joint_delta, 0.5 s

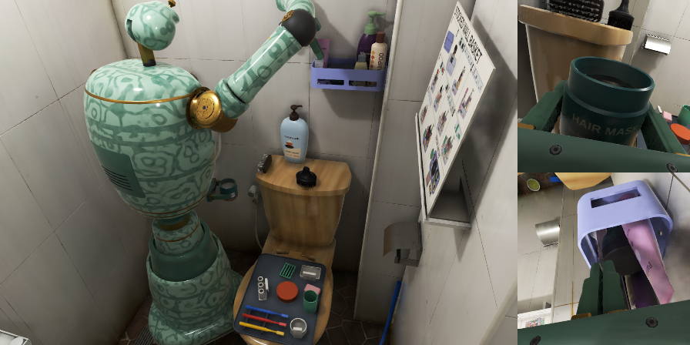R joints 149 37 -128 90 144 -124 153, 516 -342 794, 16 -47 -87, 95 30 1, 2. L joints -7 -2 -17 60 138 -65 52, 287 -42 238, 46 -89 0, -89 -46 -1, 76. Torso joints 325. Base. Camera -608 -885 1228, 64 49 -60, 56 -83 -7

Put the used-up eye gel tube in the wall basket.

R479514498533464532511498 L500500500499500500500490
